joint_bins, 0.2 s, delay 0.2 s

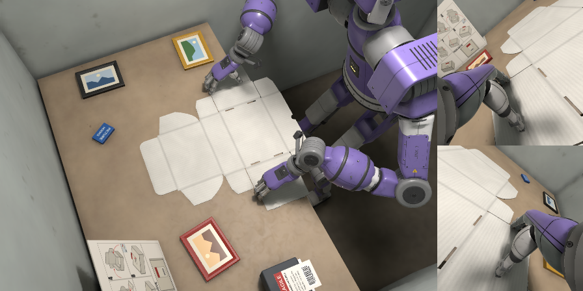R joints 22 58 -34 128 17 -70 60, 371 -239 819, -8 0 -100, 99 -9 -8, 96, tips 15 -12 123, 21 106 124, 3 107 125, -13 107 122. L joints 22 42 -30 127 14 -77 44, 382 176 819, -7 0 -100, -100 3 7, 96, tips 15 12 123, 21 -106 124, 4 -107 125, -13 -107 122. Torso joints 465. Base. Camera 741 554 2092, -18 -41 -90, -92 40 0

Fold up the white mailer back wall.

128 128 128 128 128 128 128 255 128 128 128 128 128 128 128 128 128 128 128 128 128 128 128 129 128 127 128 255 128 128 128 128 128 128 128 128 128 128 128 128 128 128 128 128
